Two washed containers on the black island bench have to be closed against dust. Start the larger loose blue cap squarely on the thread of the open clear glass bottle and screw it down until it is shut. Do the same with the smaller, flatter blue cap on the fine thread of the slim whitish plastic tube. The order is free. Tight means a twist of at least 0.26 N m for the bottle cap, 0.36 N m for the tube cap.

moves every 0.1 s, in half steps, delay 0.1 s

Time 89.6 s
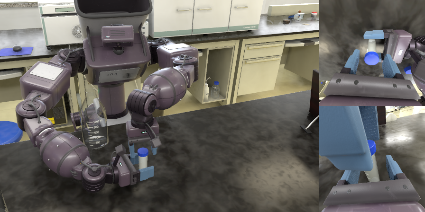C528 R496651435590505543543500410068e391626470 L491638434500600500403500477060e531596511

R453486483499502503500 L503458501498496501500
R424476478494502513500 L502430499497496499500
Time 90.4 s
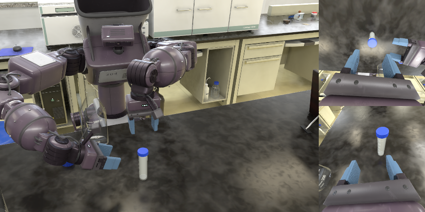C528 R466641434579548538548490413068e368601474 L492613434501600499403500475060e527584512

R418464536421446529500
R417466542428438532500
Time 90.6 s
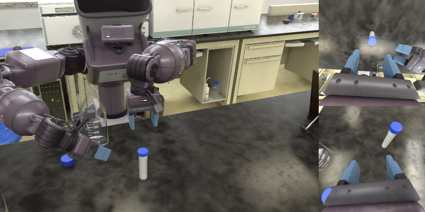C528 R456638437568565533562472426068e361593478 L492611434501600499403500475060e526582512

R417470544434434533500
R414482544440430536500 L500502500
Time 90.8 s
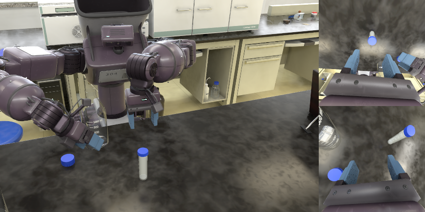C528 R448635441554580526578463450075e355588482 L492610434501600499403500475060e525582512

R412494545447426539500
R420522542454422544500e475482523
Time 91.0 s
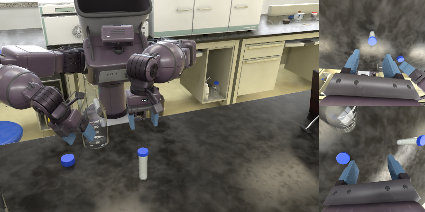C528 R439632446539590518591465478075e350585486 L492611434501600499403500475060e526582512

R430548536463424546500e485492514
R453572523474442538500
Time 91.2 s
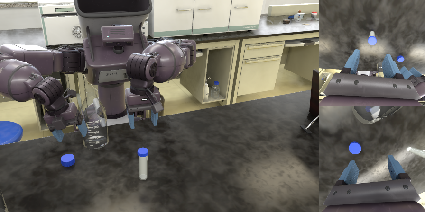C528 R428635451516598508597483516075e345583490 L492611434501600499403500475060e526582512

R473582513485464524500
R489574505495482510500
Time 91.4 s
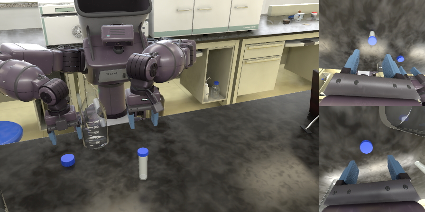C528 R424641453505600502595494532075e345584490 L492611434501600499403500475060e526582512

R497554502
R498528501501500502500
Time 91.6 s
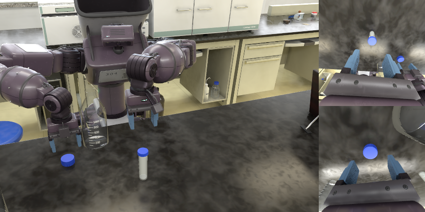C528 R423649453501600500592499539075e345586489 L492611434501600499403500475060e526582512

hold
hold
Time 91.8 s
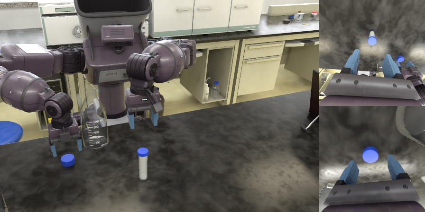C528 R423653454500600500592500540075e346587488 L492611434501600499403500475060e526582512

hold
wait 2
R502498499
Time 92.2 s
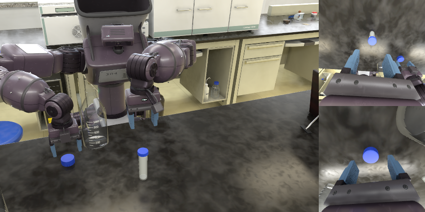C528 R423653453500600500592500539075e346587488 L492611434501600499403500475060e526582512

hold
hold
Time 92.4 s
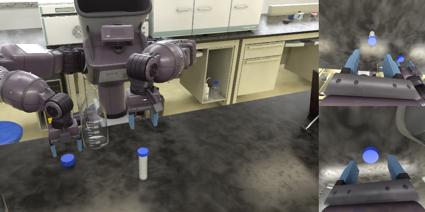C528 R423652453500600500592500539075e346587488 L492611434501600499403500475060e526582512

hold
R497518499
R494534499
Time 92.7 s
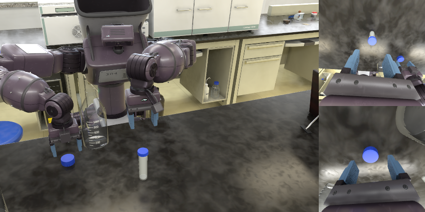C528 R423652453500600500592500539075e346588488 L492611434501600499403500475060e526582512

R493546500
R496544500
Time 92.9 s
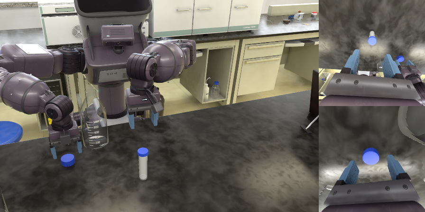C528 R422656453500600500592500539075e346588488 L492611434501600499403500475060e526582512

R498536501e504504495
R500526500
